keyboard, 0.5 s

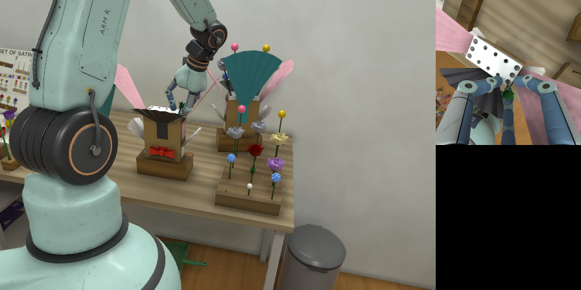R -88 371 898, -29 94 16, 93 32 -17, 24, tips 0 -20 146, 17 10 146, -17 10 146. Base. Camera 570, 3 47 88, 100 -7 0

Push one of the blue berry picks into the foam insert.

> d4 r14 s2 z12 thumb 0 -4 0 index 4 3 0 middle -5 3 0
